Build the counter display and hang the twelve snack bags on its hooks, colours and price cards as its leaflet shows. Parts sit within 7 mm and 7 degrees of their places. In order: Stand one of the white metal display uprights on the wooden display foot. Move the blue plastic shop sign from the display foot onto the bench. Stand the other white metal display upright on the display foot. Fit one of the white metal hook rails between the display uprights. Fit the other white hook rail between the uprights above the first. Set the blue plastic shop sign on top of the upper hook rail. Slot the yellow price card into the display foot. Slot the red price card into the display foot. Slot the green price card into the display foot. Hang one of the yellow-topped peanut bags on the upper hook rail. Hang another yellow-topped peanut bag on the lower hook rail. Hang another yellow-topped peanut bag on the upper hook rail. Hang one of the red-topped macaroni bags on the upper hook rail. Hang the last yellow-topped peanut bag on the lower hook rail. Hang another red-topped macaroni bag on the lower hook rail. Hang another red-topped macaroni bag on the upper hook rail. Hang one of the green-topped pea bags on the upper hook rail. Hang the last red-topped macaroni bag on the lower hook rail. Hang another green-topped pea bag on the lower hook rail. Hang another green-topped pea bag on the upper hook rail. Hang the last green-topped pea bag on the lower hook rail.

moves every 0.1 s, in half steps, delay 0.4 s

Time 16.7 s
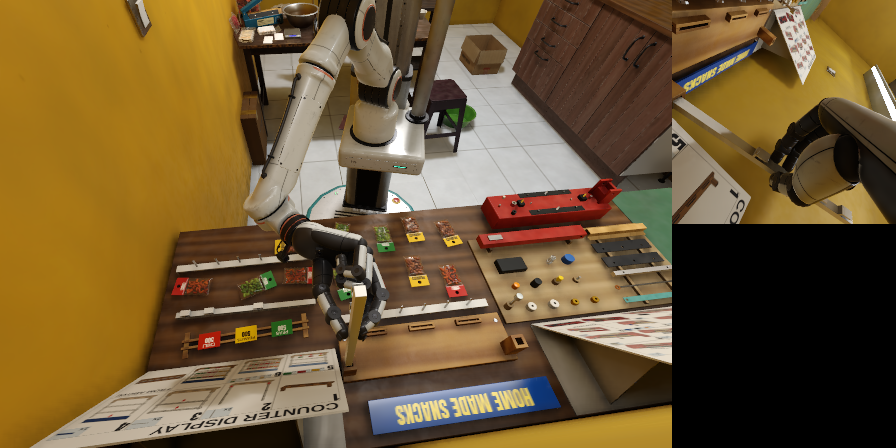C552 R509625292513498401599504513009t521550677i534581678m508580678r486561580l469559573e504561427

R501498504
R500492503
R500486503
R500480503
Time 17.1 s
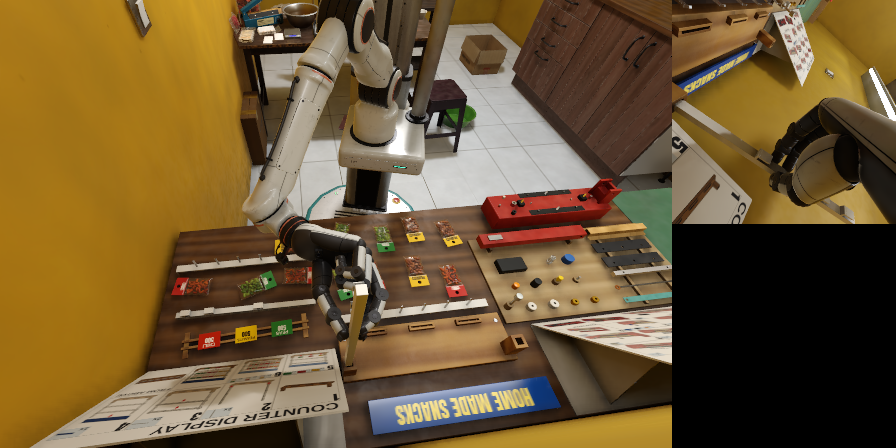C552 R509626292516498401599503515009t521550677i534581678m508580678r486561580l469559573e504562426

hold
R501494501
hold
hold
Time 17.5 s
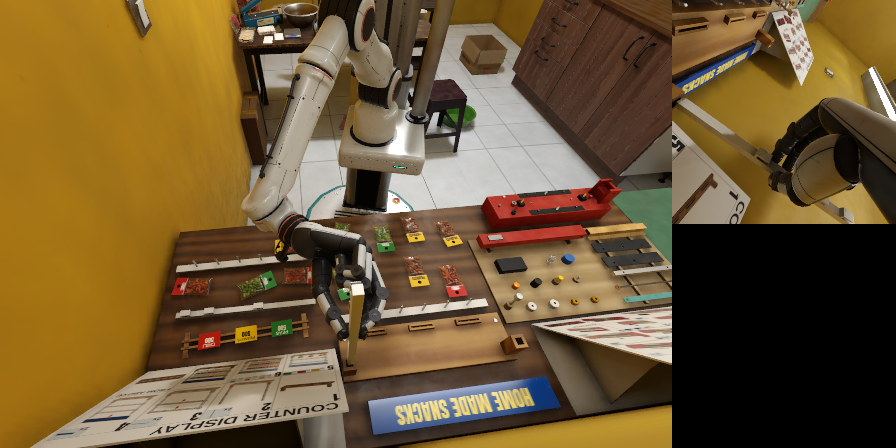C552 R509624292516499401599503515009t522550677i534581678m508580678r486561580l469559573e504561427

R501504501497498503500
R503510500497496506500
R501514499
R500510500500498500500
R499504501500492500500
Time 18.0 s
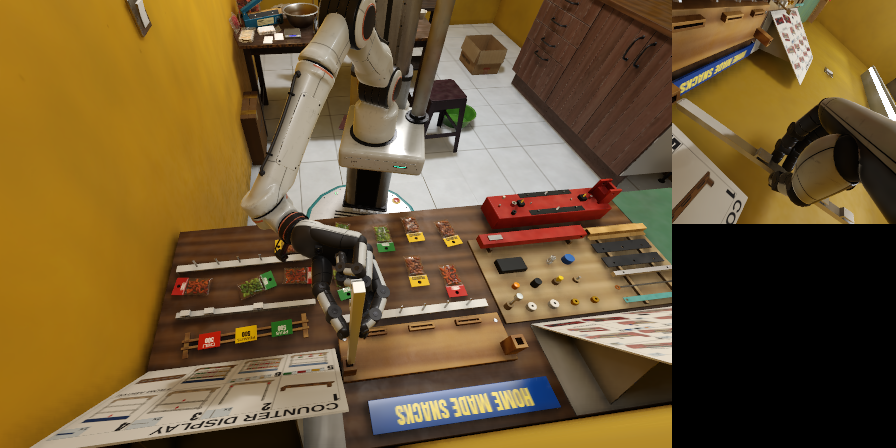C552 R509623292516499401599503515009t522550677i534581678m508580678r486561580l469559573e504561428

R499502501500490500500
R501502501500506500500
R506500503500520500500
R504502504500504500500
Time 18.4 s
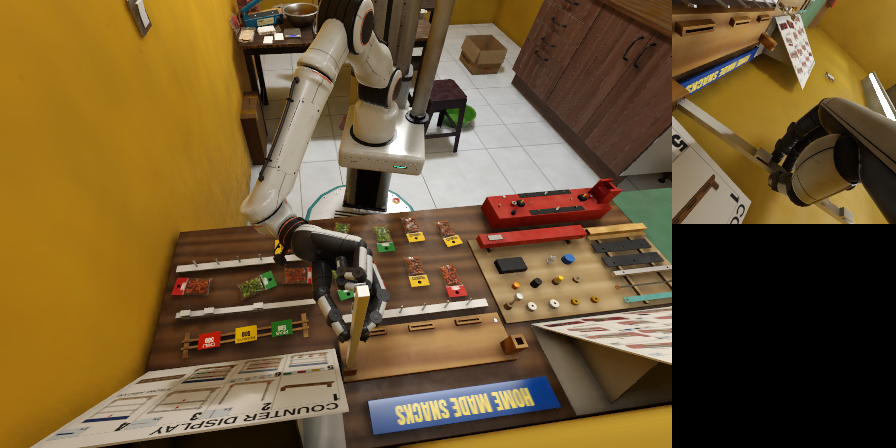C552 R509626291518498402598505518009t522550677i534581678m508580678r486561580l469559573e503563426

R496502501500484500500t502513496m500496498
R494504500500494500500
R506506503500514500500
R507508505500510500500
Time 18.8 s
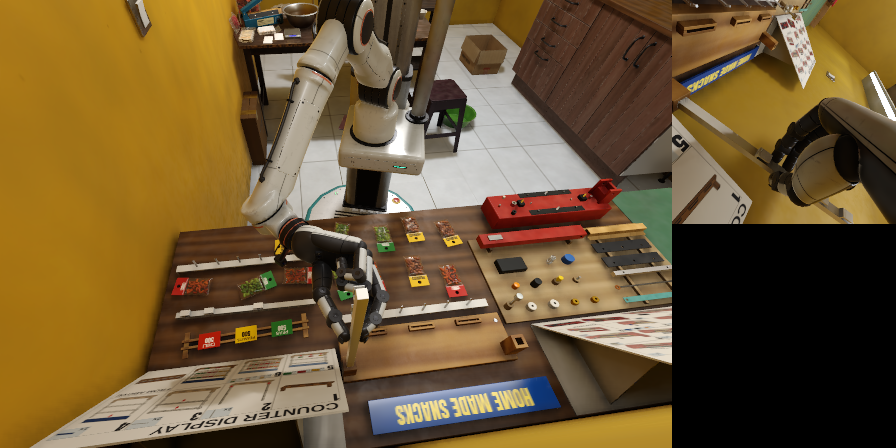C552 R509626291515498401599505515009t522550677i534581678m508580678r486561580l469559573e504562427

R500510503501498501500
R496510501503494500500
hold
hold
